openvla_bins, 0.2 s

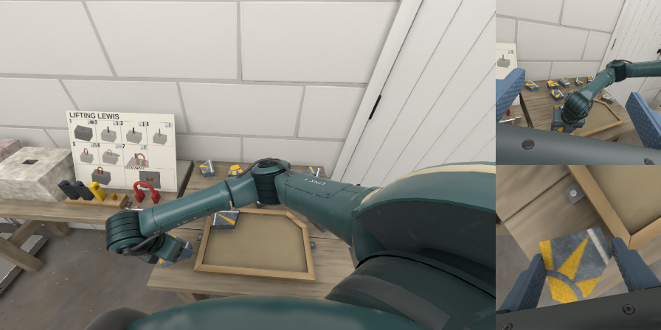R -196 228 548, 15 50 85, 90 29 -33, 70. L -391 83 133, 59 -47 65, 80 37 -46, 110. Base. Head -32 42. Camera 1374, 0 -74 -67

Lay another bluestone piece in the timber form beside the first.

150 113 132 128 92 94 139 128 128 128 128 128 128 255 128 128 128 128 128
